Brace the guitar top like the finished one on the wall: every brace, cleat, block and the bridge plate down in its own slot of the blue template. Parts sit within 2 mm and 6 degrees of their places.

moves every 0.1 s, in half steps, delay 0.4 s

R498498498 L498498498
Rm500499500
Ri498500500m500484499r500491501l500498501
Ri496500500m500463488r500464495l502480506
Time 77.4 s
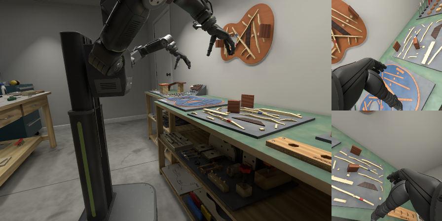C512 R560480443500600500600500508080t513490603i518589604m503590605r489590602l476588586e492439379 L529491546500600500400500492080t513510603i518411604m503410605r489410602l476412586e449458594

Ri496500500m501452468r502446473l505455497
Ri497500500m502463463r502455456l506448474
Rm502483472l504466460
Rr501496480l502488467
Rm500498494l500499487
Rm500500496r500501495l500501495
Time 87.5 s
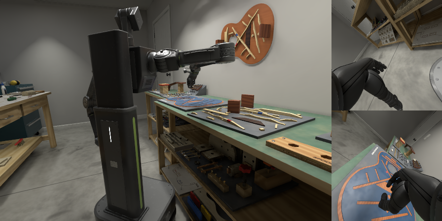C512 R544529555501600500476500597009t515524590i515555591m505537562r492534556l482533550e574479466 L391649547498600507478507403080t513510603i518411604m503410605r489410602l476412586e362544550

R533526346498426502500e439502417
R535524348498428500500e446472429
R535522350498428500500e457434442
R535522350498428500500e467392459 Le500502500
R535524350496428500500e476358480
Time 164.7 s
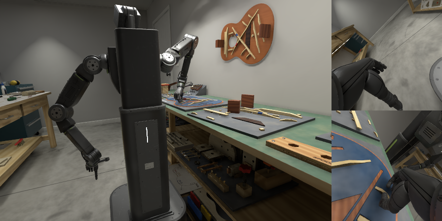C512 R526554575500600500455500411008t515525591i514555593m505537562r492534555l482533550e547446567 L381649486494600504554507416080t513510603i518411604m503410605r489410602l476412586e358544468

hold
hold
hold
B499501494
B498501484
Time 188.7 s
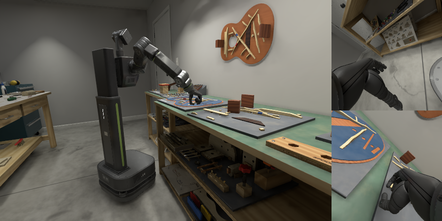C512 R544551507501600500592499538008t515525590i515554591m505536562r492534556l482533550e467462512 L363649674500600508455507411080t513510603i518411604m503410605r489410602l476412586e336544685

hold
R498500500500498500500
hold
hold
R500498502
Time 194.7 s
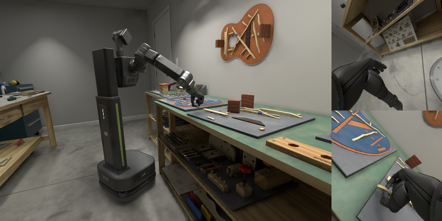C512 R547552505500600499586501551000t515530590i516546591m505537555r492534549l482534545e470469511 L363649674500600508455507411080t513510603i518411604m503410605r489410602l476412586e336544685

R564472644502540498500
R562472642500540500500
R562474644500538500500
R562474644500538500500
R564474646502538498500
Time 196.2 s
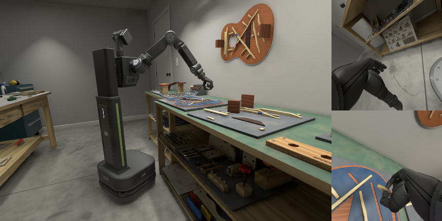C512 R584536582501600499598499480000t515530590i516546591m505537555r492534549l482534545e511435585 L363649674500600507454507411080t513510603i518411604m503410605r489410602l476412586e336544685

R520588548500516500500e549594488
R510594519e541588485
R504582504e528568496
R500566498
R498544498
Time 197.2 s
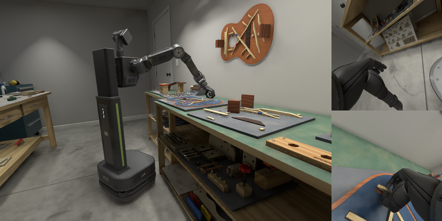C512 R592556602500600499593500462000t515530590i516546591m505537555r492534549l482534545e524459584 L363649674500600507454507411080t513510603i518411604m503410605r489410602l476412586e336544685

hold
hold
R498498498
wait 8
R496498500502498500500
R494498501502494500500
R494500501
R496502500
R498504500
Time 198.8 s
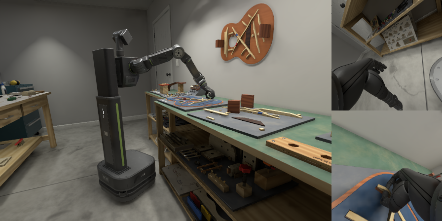C512 R592557601500600499593500462000t515530590i516546591m505537555r492534549l482534545e524459584 L363649674500600507454507411080t513510603i518411604m503410605r489410602l476412586e336544685

R498506500
hold
hold
hold
hold
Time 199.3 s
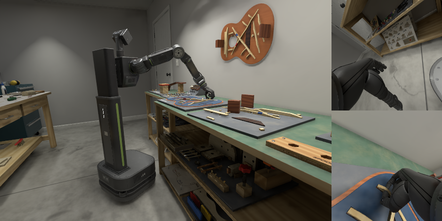C512 R592558602500600500594500465000t515530590i516546591m505537555r492534549l482534545e524459584 L363649674500600507454507411080t513510603i518411604m503410605r489410602l476412586e336544685

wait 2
Rt501502499i500498499
Rt500501500i500499500
Rt500499500i500501500
Rt500498500i500502500
Rt500497500i500503500
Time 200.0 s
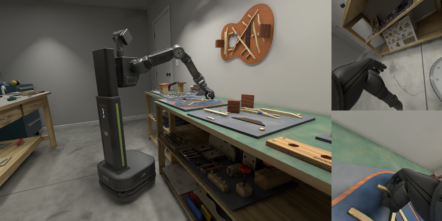C512 R592558602500600500594500465000t515530590i516546591m505537555r492534549l482534545e524460584 L363649674500600507454507411080t513510603i518411604m503410605r489410602l476412586e336544685

Rt500497500i500503500
Ri500503500
Rt500499500
hold
hold
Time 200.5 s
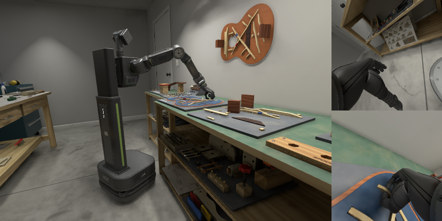C512 R592558602500600500594500465002t515528590i516548591m505537555r492534549l482534545e524460584 L363649674500600507454507411080t513510603i518411604m503410605r489410602l476412586e336544685

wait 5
R498478498t500497500i499505500m500499503r500500502l500500501
R498456498m500500505r500500503
R498438498m500500505r500500503
R498434498m500500504r500500503l500500501
R498452500m500500503r500500503l500500501
R498474500t499499500r500500502l500500501
Rr500500502l500500501
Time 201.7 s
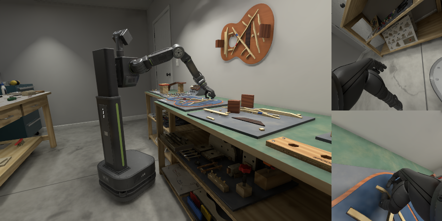C512 R592555602500600500594500465008t515524590i515554591m505537557r492534551l482534545e524458583 L363649674500600507454507411080t513510603i518411604m503410605r489410602l476412586e336544685

Rl500500501
Rl500500501
Rl500500501
Rl501499503 B498497503
B491489512
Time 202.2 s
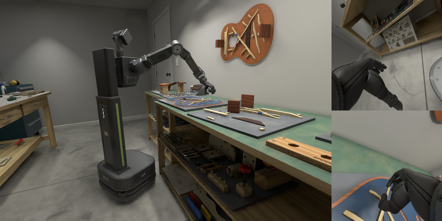C512 R592547602500600500594500465011t514523590i515556591m505537562r492534555l482534547e522453580 L363649674500600507454507411080t513510603i518411604m503410605r489410602l476412586e336544685

B482478524
B474467535
B468459543
B465455548
B465454549
B468457547
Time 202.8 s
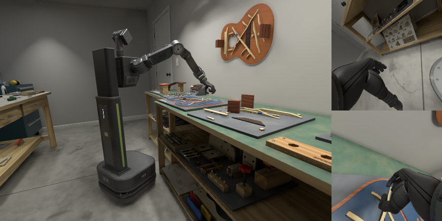C512 R593546604500600500595500468011t514523590i515556591m505537562r492534555l482533550e524453578 L362650668500600507458506410080t513510603i518411604m503410605r489410602l476412586e334544676

B472463540
B478472530
B487483518
hold
hold
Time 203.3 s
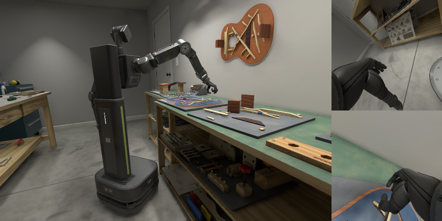C512 R598547608500600500599500485011t514523590i515556591m505537562r492534555l482533550e535453572 L360649630498600508474507404080t513510603i518411604m503410605r489410602l476412586e331544635

hold
hold
hold
hold
hold
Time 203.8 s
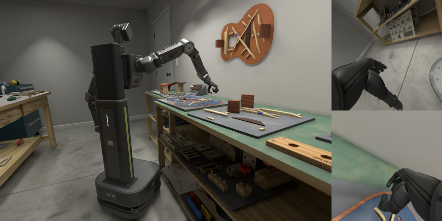C512 R600547610500600500600500491011t514523590i515556591m505537562r492534555l482533550e539453570 L361649618498600507480507402080t513510603i518411604m503410605r489410602l476412586e331544621

hold
R500500472500496500500
R505504442500492500500
R510508403500486500500
R514510377500482500500e503490416
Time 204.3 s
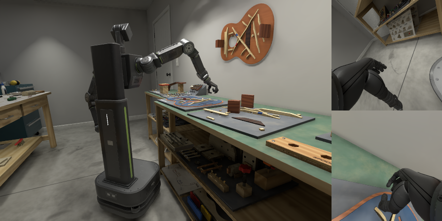C512 R600547610500600500600500491011t514523590i515556591m505537562r492534555l482533550e539453570 L361649618498600507480507402080t513510603i518411604m503410605r489410602l476412586e331544621

R516514359500480500500e500492410
R514516353500480500500e496496409
R515518349500480500500e493502411
R515518347498478500500
R515518345498478500500
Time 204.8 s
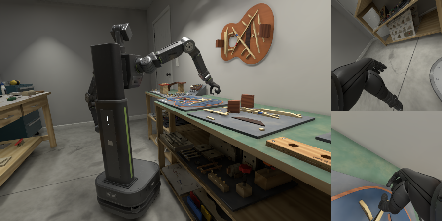C512 R602548597500600500600500498011t514523590i515556591m505537562r492534555l482533550e540452560 L361649618498600507480507402080t513510603i518411604m503410605r489410602l476412586e331544621

R515516347498478500500
R512516353498480500500
R511514362498482500500
R510512382498484500500
R508510400498486500500
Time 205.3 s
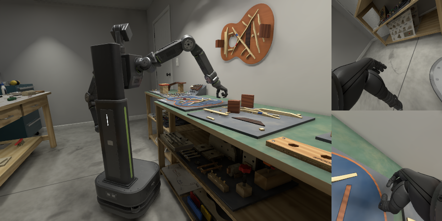C512 R606551565500600501599499514011t514523590i515556591m505537562r492534555l482533550e538452540 L361649618498600507480507402080t513510603i518411604m503410605r489410602l476412586e331544621

R506508424498490500500
R505504444498494500500
R503502468500496500500
hold
R498498496
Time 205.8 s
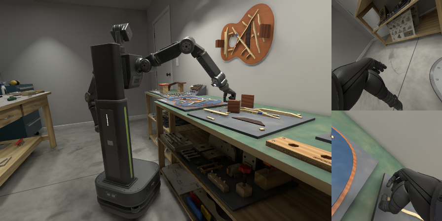C512 R609555538500600501596500528011t514523590i515556591m505537562r492534555l482533550e536458526 L361649618498600507480507402080t513510603i518411604m503410605r489410602l476412586e331544621

hold
hold
hold
hold
hold
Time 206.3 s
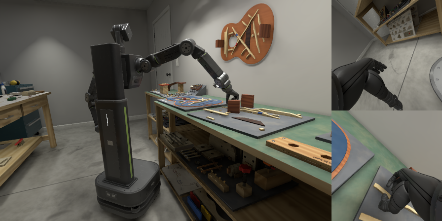C512 R610556530500600501595500531011t514523590i515556591m505537562r492534555l482533550e536460524 L361649618498600507480507402080t513510603i518411604m503410605r489410602l476412586e331544621

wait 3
R504502502
R508504503498498500500
R508510503
R504512500
R500518500
R498520500
R498518500
R498514502
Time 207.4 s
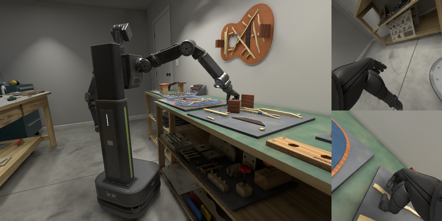C512 R611557531500600500595500531011t514523590i515556591m505537562r492534555l482533550e537462525 L361649618498600507480507402080t513510603i518411604m503410605r489410602l476412586e331544621

R498508502
hold
R498500500
hold
Ri499501501
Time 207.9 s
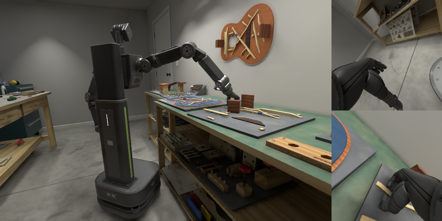C512 R611561531500600500595500532011t514523590i515556591m505537562r492534555l482533550e537465525 L361649618498600507480507402080t513510603i518411604m503410605r489410602l476412586e331544621

hold
Rt500504501i500496501
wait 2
Rt501503500i501495500
hold
Ri500495500
Rt500502499i500495500
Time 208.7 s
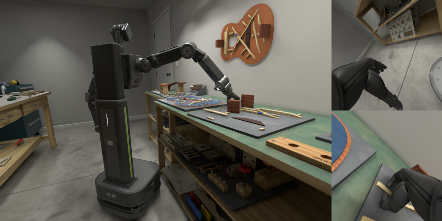C512 R612561531500600500595500532007t514526591i515554592m505537562r492534555l482533550e537465525 L360649618498600507480507402080t513510603i518411604m503410605r489410602l476412586e331544621

Rt500500499i500497501
Rt500501499i500498499l500500499
Rt501503498i501497498m500500497r500500497l500500498
hold
Rt501504499i501496499l500500498
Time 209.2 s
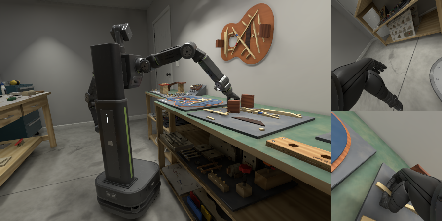C512 R612561531500600500595500531002t515528591i515549592m505537562r492534555l482533550e537465525 L361649618498600507480507402080t513510603i518411604m503410605r489410602l476412586e331544621

Rt500504499m500500497r500500498l500500498
Rr500500498
Rm500500497r500500498l500500498
Rm500500497r500500498
R498498502
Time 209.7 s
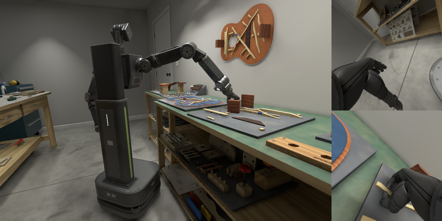C512 R612561530500600500595500531002t515528590i516548591m506537559r492534553l482533548e537465525 L361649618498600507480507402080t513510603i518411604m503410605r489410602l476412586e331544621

R496484504i500495498r500501498l500501498
R491468513
R476462544
R459468579500498500500
R445478608
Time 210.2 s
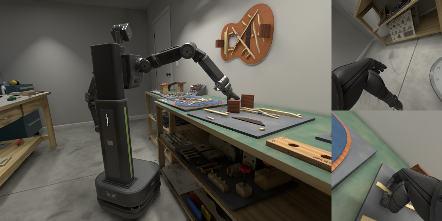C512 R611561531500600500595500531001t515528590i516548592m506537555r492534550l482533546e537465525 L361649618498600507480507402080t513510603i518411604m503410605r489410602l476412586e331544621

R435486625
R431490633500498500500
R429492635502496500500
R429492635
R428494637
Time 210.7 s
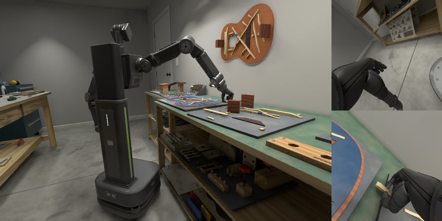C512 R605555544500600499595500532001t515528590i515548592m506537554r492535549l482534544e535457525 L360649618498600507480507402080t513510603i518411604m503410605r489410602l476412586e331544621

R428494637500498500500
R428494637e522534520
R429494635500496500500
R429494635
R429494635
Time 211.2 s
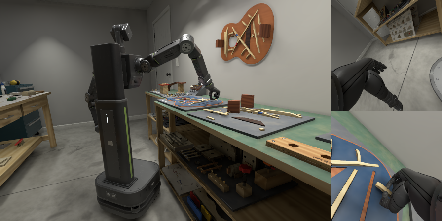C512 R590554573501600500594500533001t515528590i515548592m506537554r492535549l482534544e534456525 L360649618498600507480507402080t513510603i518411604m503410605r489410602l476412586e331544621

R431494635502498500500
R431494633502498500500
R433496631e507694561
R436498621e499660584
R438500613502498500500e502594598
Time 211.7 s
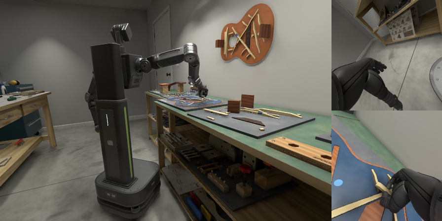C512 R575553602501600499594500535001t515528590i515548592m506537554r492535549l482534544e540469529 L361649618498600507480507402080t513510603i518411604m503410605r489410602l476412586e331544621

R446504600e508532597
R455508585e511498587
R469516560500498498500e507494565
R481522535
R491520515
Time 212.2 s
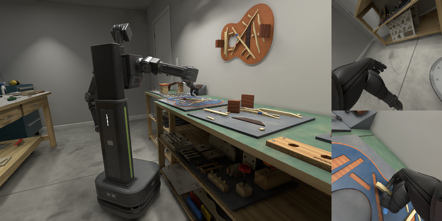C512 R562553629500600500593500536001t515528590i515548592m506537554r492535549l482534544e542503542 L361649618498600507480507402080t513510603i518411604m503410605r489410602l476412586e331544621

hold
hold
hold
hold
hold
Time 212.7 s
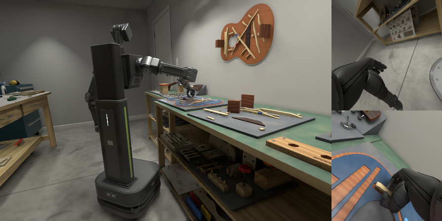C512 R557557639501600499593500537001t515528590i515548592m506537554r492535549l482534544e544504555 L360649618498600507480507402080t513510603i518411604m503410605r489410602l476412586e331544621

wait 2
R496498500
hold
R496500502502502502500
R496502500
R498504500
R498504500500500500500
R498504500
hold
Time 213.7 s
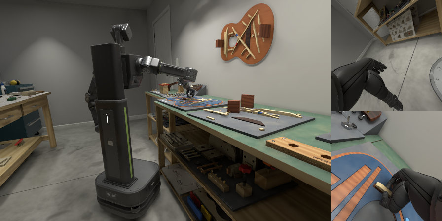C512 R556557639500600500593500537001t515528590i515548592m506537554r492535549l482534544e543504555 L360649618498600507480507402080t513510603i518411604m503410605r489410602l476412586e331544621

hold
hold
R500500498
hold
hold
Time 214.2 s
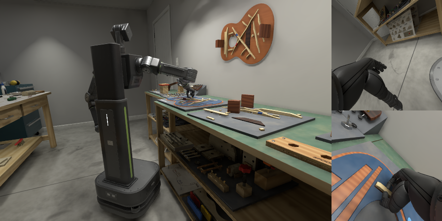C512 R556558639500600500593500536001t515528590i515548591m506537554r492535549l482534544e543505555 L360649618498600507480507402080t513510603i518411604m503410605r489410602l476412586e331544621

Rt500502500i500498499
Rt500501500i500500501
Rt500499500i500501500
Rt500498499i500502500
Rt500498500i499503500
Rt500497500i499504500
Rt500496500i499505500
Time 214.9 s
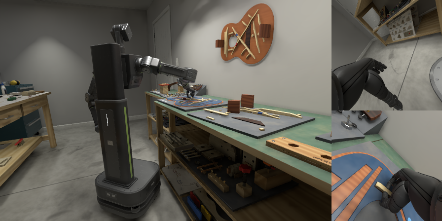C512 R556558639500600500593500537002t515527591i515548592m506537554r492535549l482534544e543505555 L360649618498600507480507402080t513510603i518411604m503410605r489410602l476412586e331544621

Ri499505500
Rt500498500
Rt500501500i499503501
hold
Ri500499500m500499508r500499507l500499506
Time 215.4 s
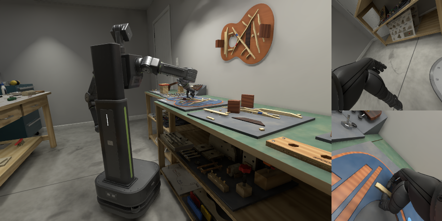C512 R556558639500600500593500537008t514523590i515552591m506537554r492535549l482534544e543505555 L360649618498600507480507402080t513510603i518411604m503410605r489410602l476412586e331544621

Ri500501501m500501506r500499506l500499505
Rm500500505
Rm500500503
Rr500500501l500500501
hold
hold
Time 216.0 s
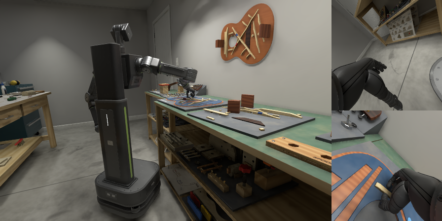C512 R556558639500600500593500537009t514524590i515554591m506537560r492534554l482533549e543505555 L360649618498600507480507402080t513510603i518411604m503410605r489410602l476412586e331544621

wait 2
Ri499502501
R498490498t499494501i498508501
R498476498t499489501i497516500e504484500
R498454500t497487501i498518499e510460501
R498434500t499490500i499509499e514438503
R498426500i500502500e514428505
R500428498i500498500e512426499
R500446498e508442499
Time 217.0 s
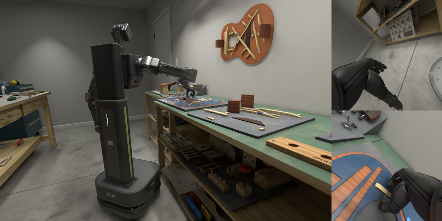C512 R556557639500600500593500537017t514519591i514562592m506536563r492534555l482533550e543504555 L360649618498600507480507402080t513510603i518411604m503410605r489410602l476412586e331544621

R500468496i500499500
hold
hold
hold
hold
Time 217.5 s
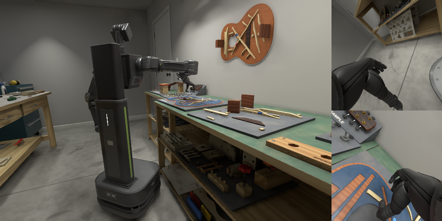C512 R556544640500600500593500537031t513509591i513570591m506536563r492534555l482533550e546490556 L360649618498600507480507402080t513510603i518411604m503410605r489410602l476412586e331544621

B499498499
B495493496
R500498498 B488486493
B482478489
B476470486
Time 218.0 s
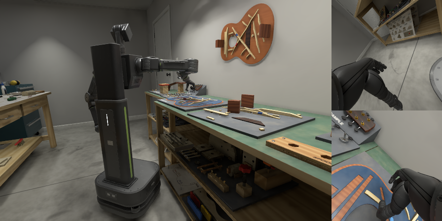C512 R556542639500600500593500536031t513509591i513570591m506536563r492534555l482533550e546489556 L361649618498600507480507402080t513510603i518411604m503410605r489410602l476412586e331544621

B471464483
B466459480
B463455478
B460452476
B458450475
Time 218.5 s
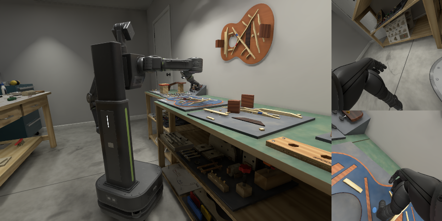C512 R566542621500600500594500533031t513509591i513570591m506536563r492534555l482533550e552489540 L369650608498600507476507403080t513510603i518411604m503410605r489410602l476412586e339544613

B457449474
B457448474
B458449475
B460452476
B463456478
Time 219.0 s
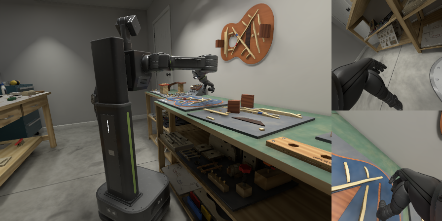C512 R585542577500600500597500524031t513509591i513570591m506536563r492534555l482533550e563489499 L389649581499600507468507406080t513510603i518411604m503410605r489410602l476412586e358544590

B467459480
B471464482
B476471485
B482478489
B488485493
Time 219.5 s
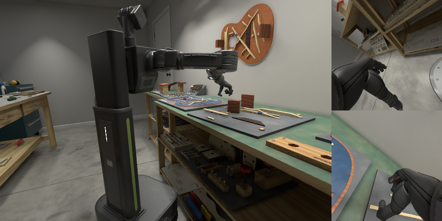C512 R601542529500600500599500515031t513509591i513570591m506536563r492534555l482533550e572489454 L406649552500600508459507409080t513510603i518411604m503410605r489410602l476412586e376544563

B494492496
hold
hold
hold
hold
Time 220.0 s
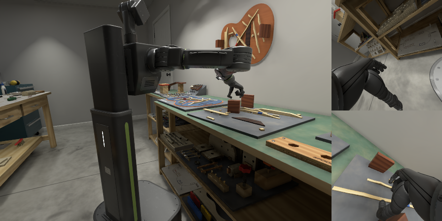C512 R607542506500600500599500511031t513509591i513570591m506536563r492534555l482533550e575489429 L413649537500600508455507411080t513510603i518411604m503410605r489410602l476412586e385544548

R498494496
R497474490500498500500e499482490
R496454478500496500500e494468473
R489460435500488500500e478470428
R485484390500482500500
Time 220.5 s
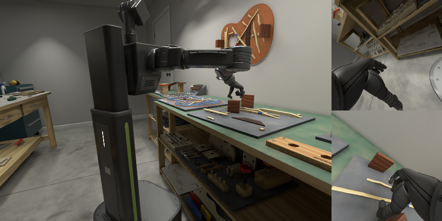C512 R607542506500600500599500511031t513509591i513570591m506536563r492534555l482533550e575489428 L413649538500600508455507411080t513510603i518411604m503410605r489410602l476412586e385544548

R480510358500476500500
R477524344500474500500e406500350
R475532341500472500500e388500356
R475536341500472500500e379498367
R476538350500474500500e375492385
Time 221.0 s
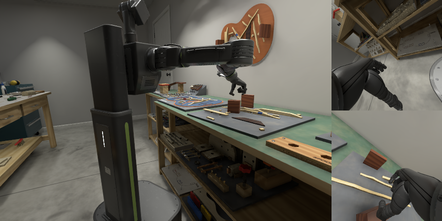C512 R606537494500600500598500518031t513509591i513570591m506536563r492534555l482533550e572484418 L413649537500600507455507411080t513510603i518411604m503410605r489410602l476412586e386544547

R480540360500476500500e383488412
R482546382500480500500e407488440
R486552408500484500500e435488462
R491552443e467498483
R496546472
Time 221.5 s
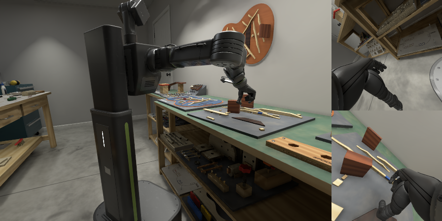C512 R601544461500600500593500537031t513509591i513570591m506536563r492534555l482533550e549484388 L413649537500600508455507411080t513510603i518411604m503410605r489410602l476412586e385544548

R499530490
hold
hold
hold
hold
